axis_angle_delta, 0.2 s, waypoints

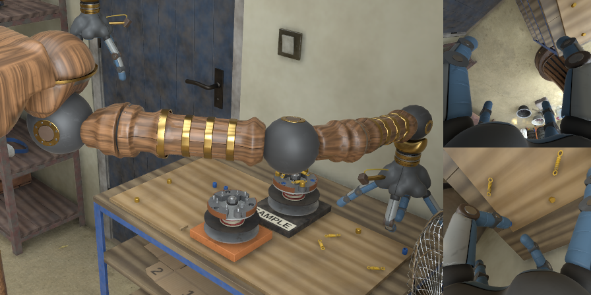R 639 -804 89, 0 0 -100, 100 -2 0, 35, tips 0 -31 163, 146 0 157, 0 24 163, -143 0 160. L 665 186 312, 0 0 -100, 0 -100 0, 195, tips 0 110 179, 110 0 179, 0 -110 179, -110 0 179. Camera -689 -1043 900, 79 44 -43, 50 -87 2

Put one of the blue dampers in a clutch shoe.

right position: 0.2 -1.2 -1.3; rotation: -0.77 -0.16 0.62 0.5; gripper: 2.7; thumb: 0.0 0.5 0.0; index: 0.0 0.0 0.0; middle: 0.0 -0.3 0.0; ring: -0.2 0.0 -0.2
left position: 0.0 0.0 0.0; rotation: -0.98 0.14 -0.15 0.1
